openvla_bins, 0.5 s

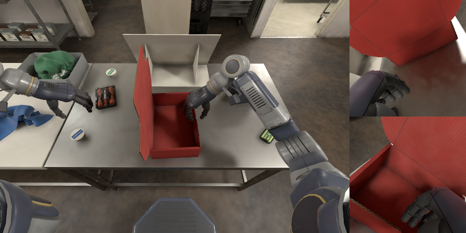R 87 2 616, 7 63 77, -100 9 2, 26, tips 15 26 125, 21 67 125, 4 67 125, -13 68 121, -27 70 109. L -358 -17 560, 1 57 82, -94 29 -19, 75, tips 15 -2 124, 21 -92 125, 4 -92 125, -13 -92 121, -27 -90 109. Base. Head 0 55. Camera 605, 0 -57 -82

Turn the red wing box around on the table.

127 145 149 128 129 129 24 128 133 128 128 123 128 128 124 128 128 124 128 128 123 128 128 128 128 128 128 128 200 128 128 128 128 128 128 128 128 128 128 128 128 128 128 128 128 128 128 128 128
